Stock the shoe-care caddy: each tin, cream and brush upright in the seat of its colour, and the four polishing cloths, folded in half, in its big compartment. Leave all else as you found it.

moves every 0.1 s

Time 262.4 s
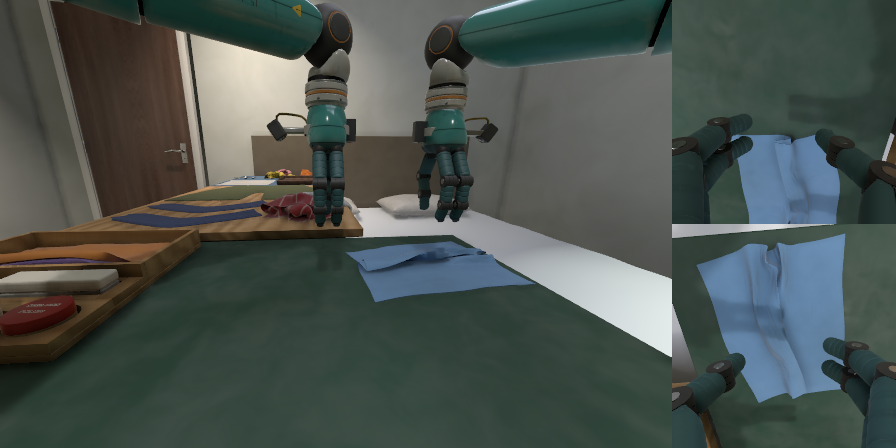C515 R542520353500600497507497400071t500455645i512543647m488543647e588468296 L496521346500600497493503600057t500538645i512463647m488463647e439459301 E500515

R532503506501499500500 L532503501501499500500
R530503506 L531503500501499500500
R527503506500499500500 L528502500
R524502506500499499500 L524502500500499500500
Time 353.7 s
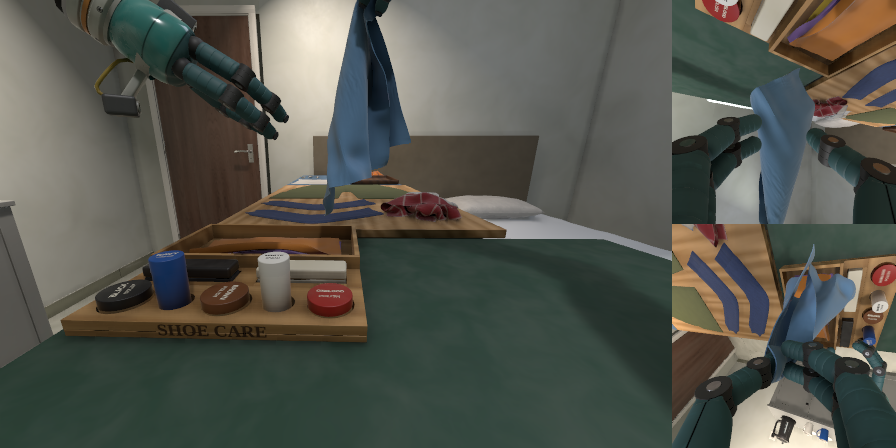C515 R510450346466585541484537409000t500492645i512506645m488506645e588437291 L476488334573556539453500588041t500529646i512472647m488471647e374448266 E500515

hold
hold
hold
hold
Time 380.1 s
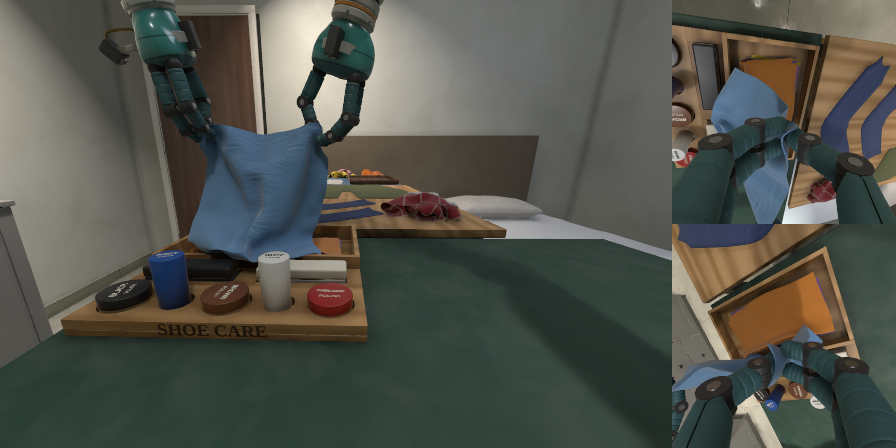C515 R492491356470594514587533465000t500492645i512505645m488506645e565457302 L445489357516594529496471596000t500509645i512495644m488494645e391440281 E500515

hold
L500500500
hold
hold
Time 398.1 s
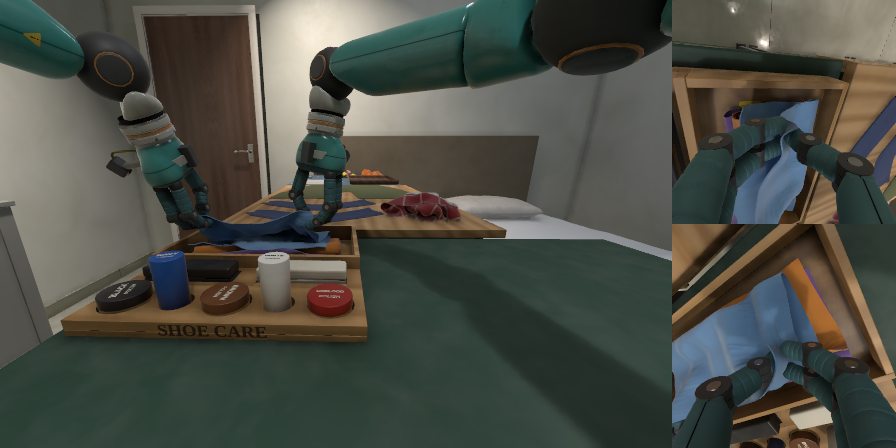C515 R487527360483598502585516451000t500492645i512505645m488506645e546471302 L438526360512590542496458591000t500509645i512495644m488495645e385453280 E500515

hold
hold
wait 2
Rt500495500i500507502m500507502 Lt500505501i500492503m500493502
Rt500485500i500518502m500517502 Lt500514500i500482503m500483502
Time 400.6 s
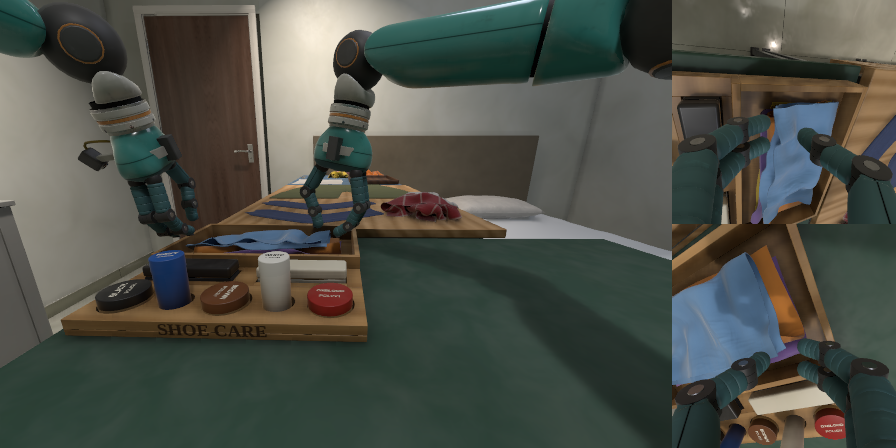C515 R497527350482598504591518463024t500479645i512520647m488520647e566474301 L437526350512592536497464593024t500521645i512480646m488480647e382452275 E500515

R505478496503496500500 L499479496497501500500
R503477499503497499500 L499479499497501500500
R501476501503498499500 L499478501
R500477502503498500500 L500479502498500500500
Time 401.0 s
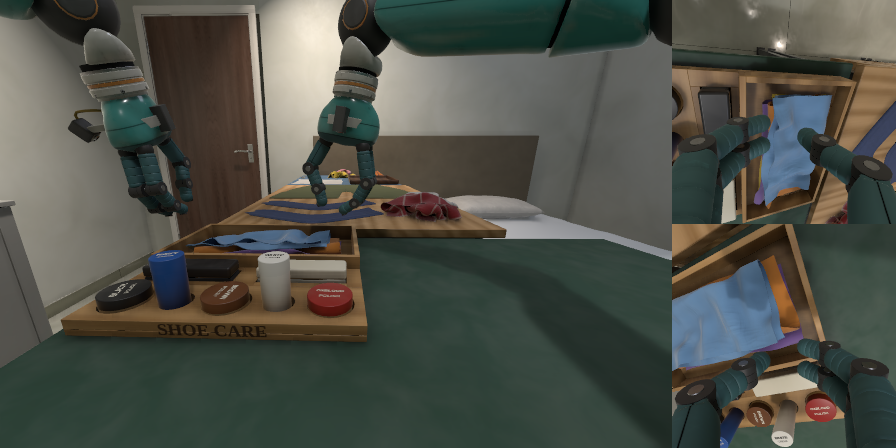C515 R498514350483598508593519469024t500479645i512520647m488520647e568466302 L436514350512594533497467594024t500521645i512480646m488480647e381447274 E500515

R500481503503498500500 L500483502498500500500
R500487502502498500500 L501489502
R500493501 L500494502
hold
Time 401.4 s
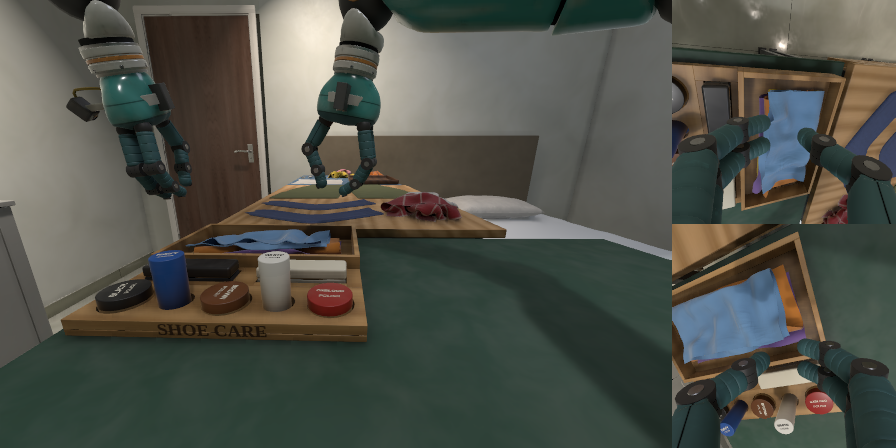C515 R498508351482598510594520472024t500479645i512520647m488520647e568463302 L436508350512594531497469595024t500521645i512480646m488480647e382445275 E500515

hold
R502496498502498499500t500497500i500503500m500504500 L499496498t500504500i500497500m500497500
R504492495503497498500t500488500i500512500m500512500 L498491495t500512500i500488500m500488500
R506487492504495498500t500480500i500520500m500520500 L497486493500501500500t500520500i500480500m500480500
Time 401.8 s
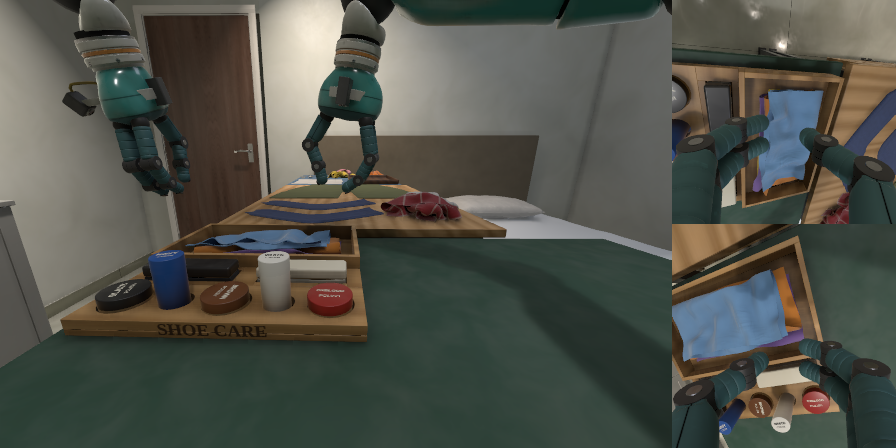C515 R499510350483598512595519474027t500477645i512522647m488521647e570465301 L437510349512594531497469595027t500523645i512478646m488479647e382447273 E500515

R508484490504494498500t500475500i500525500m500525500 L496484491t500525500i500475500m500474500
R509482489504493498500t500473500i500527500m500528500e514487496 L496483491500501501500t500527500i500473500m500472500
R509482488504493497500t500473500i500527500m500528500 L496482491500502501500t500526500i500474500m500472500
R509482489505493497500t500479499i500521499m500522499 L496482491t500521499i500480499m500478499
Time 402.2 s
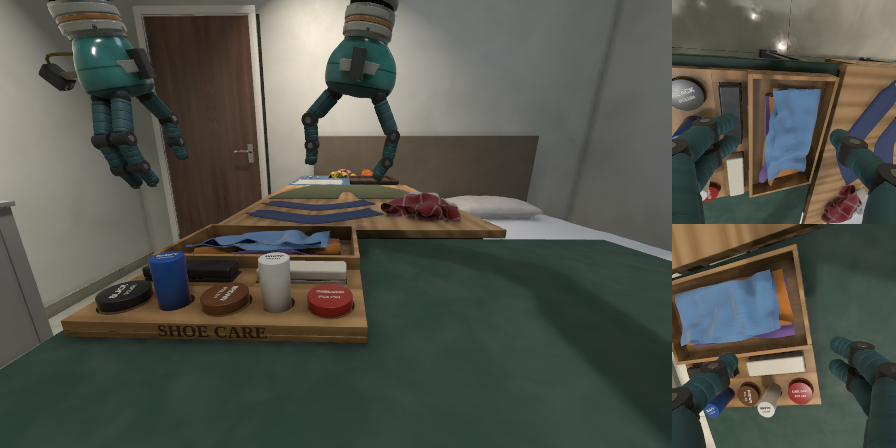C515 R502500346485598516597518484085t500448646i512550648m488550647e575458300 L434500346512594531499469595085t500552646i512450647m488449647e379442270 E500515

R509484489505493497500t500488499i500514499 L495483490t500513499i500486499
R509484488504492497500t500494499 L495484490501501501500
R510486487503492497500t500497500 L495486489501502501500t500503500
R511488487503492497500m500501500 L495489488502502501500t500501500
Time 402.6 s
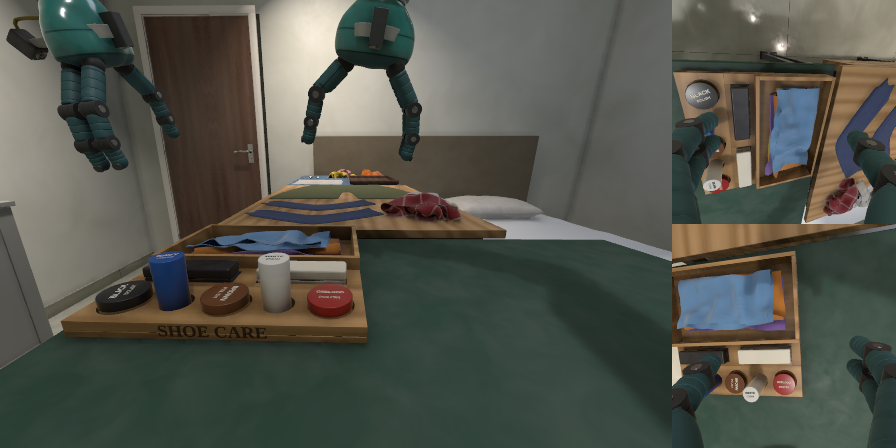C515 R506493341487597522599514497119t500431645i512568647m488567646e580454298 L432493341511594532501468595119t500569645i512433646m488432647e377440266 E500515

R511490487503493497500 L495490487
R511490487504493497500 L495491486502501500500
R511491487503493497500 L495491487503502500500
R511491487503492496500 L495490487503502501500
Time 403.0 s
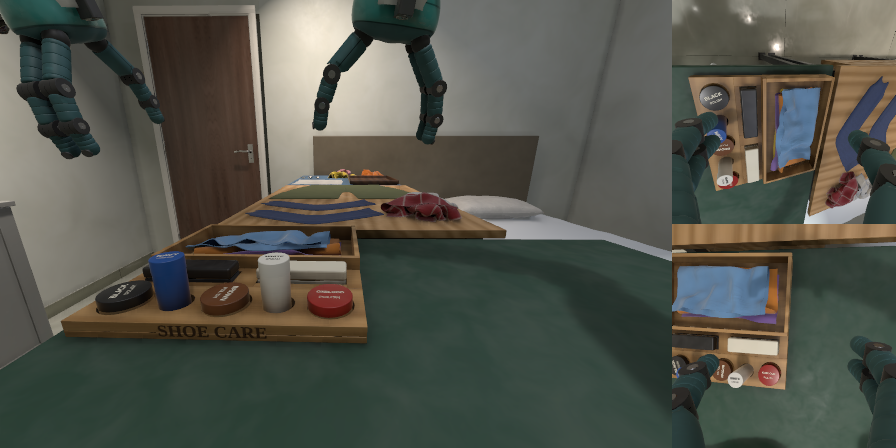C515 R510489336489596526599510507120t500430645i512568647m488568646e586452296 L430489336512593535503465594120t500569645i512432646m488432646e373439260 E500515

R512491486503492496500 L495490487502501501500
R512490486503493497500 L495491486502501501500
R511490487503493497500 L495491487502502501500
R511490487503492496500 L495490487502502501500
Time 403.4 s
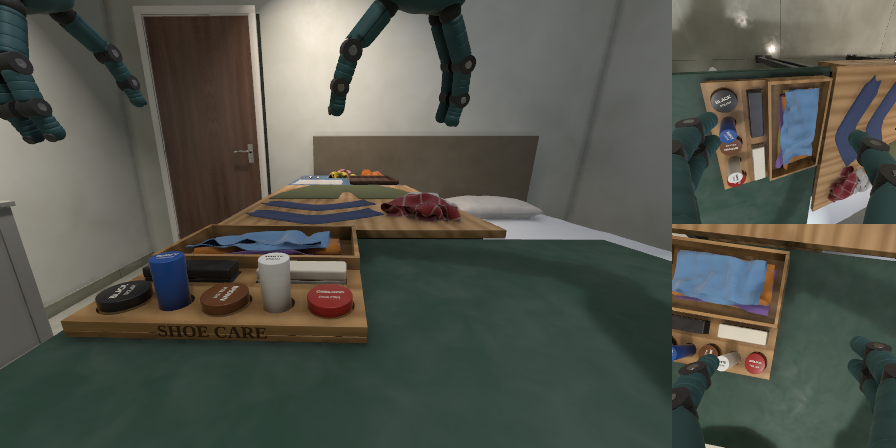C515 R516484329490595529598504520120t500430645i512568647m488568646e591449293 L428484330511592538506461592120t500569645i512432646m488432646e370439254 E500515

R511491487503492496500 L495490487502502500500
R511491487503493497500 L495491487502501500500
R510491487503493497500 L495491488502501501500
R509493490503494497500 L496493490502501501500
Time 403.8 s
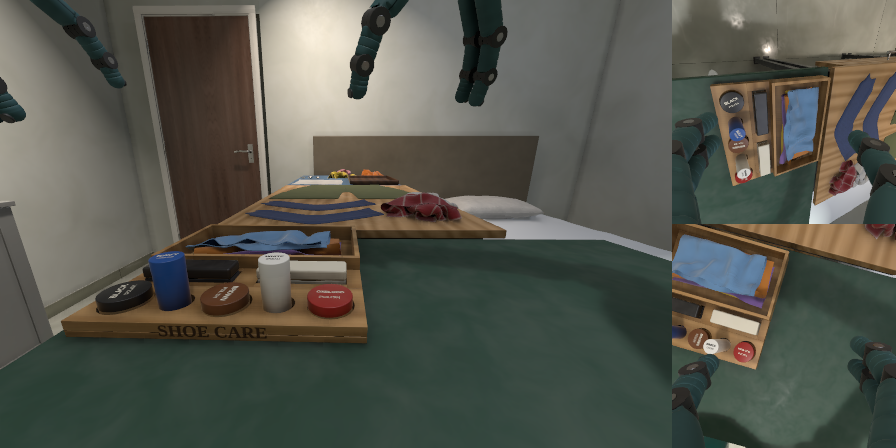C515 R521480324492594533595498531120t500430645i512568647m488568646e596447290 L425480325511590541508458590120t500569645i512432646m488432646e368438248 E500515

R506495493502496498500 L497495493
R503497497 L499498496501501500500
L500499499
R500500500
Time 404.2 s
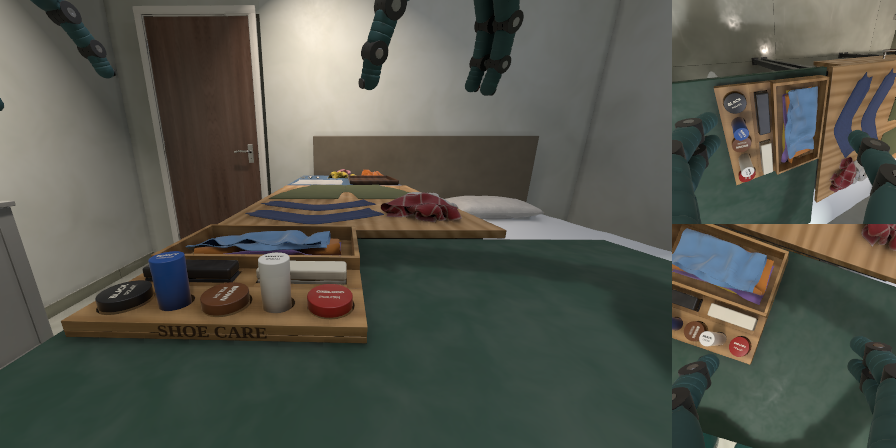C515 R522479322492594534594495535120t500430645i512568647m488568646e597446289 L425479323511590543510456589120t500569645i512432646m488432646e367439245 E500515

hold
hold
hold
hold
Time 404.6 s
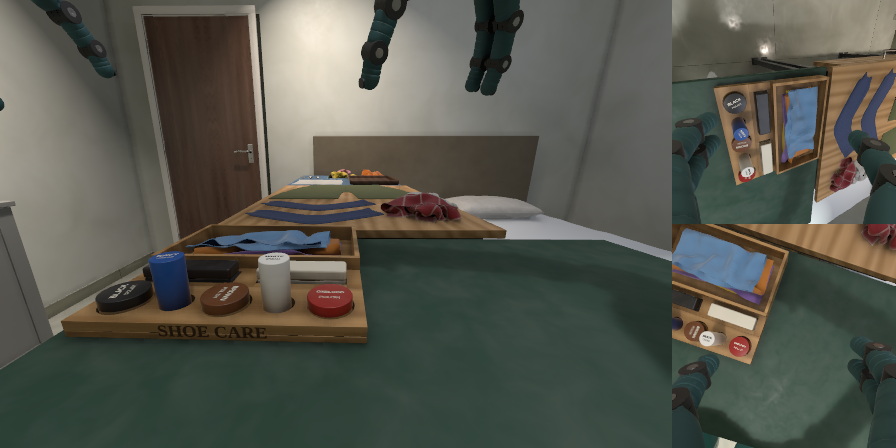C515 R522478322492594534594495535120t500430645i512568647m488568646e597446289 L425478323511590542510456590120t500569645i512432646m488432646e367439245 E500515

hold
hold
hold
hold
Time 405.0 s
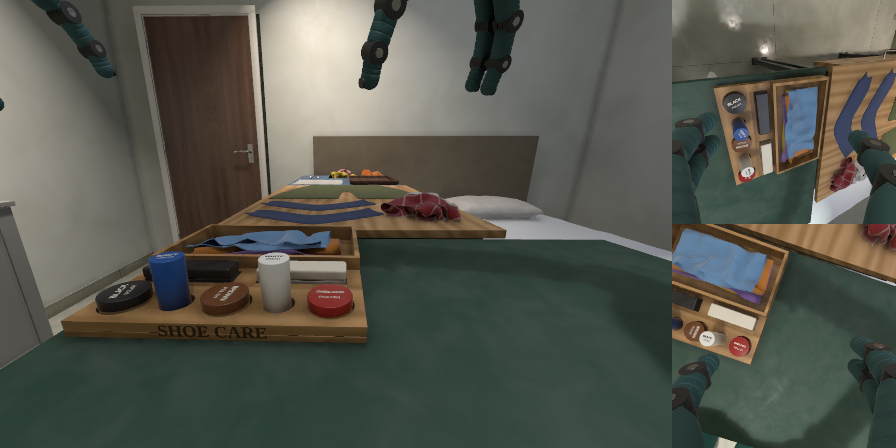C515 R522479322492594534594495534120t500430645i512568647m488568646e597446289 L425479323511590542510456590120t500569645i512432646m488432646e367439245 E500515

done
